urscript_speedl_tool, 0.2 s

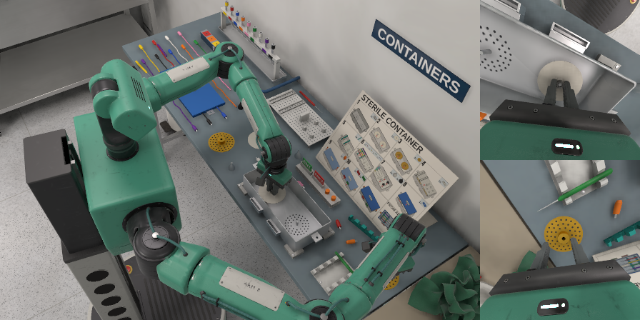R 431 1214 589, 1 100 -1, -28 1 96, 44. L 112 1245 892, 0 100 0, -73 0 69, 14. Base. Camera 1274, 0 77 63, 100 0 0

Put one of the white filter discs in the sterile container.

speedl(in_tool([0.000, 0.000, 0.000, 0.00, 0.00, 0.00]), a=5) # right
rq_move(153) # right
speedl(in_tool([0.001, -0.002, 0.033, 0.00, 0.00, 0.00]), a=5) # left
rq_move(254) # left
set_base([0.000, 0.000, 0.00])
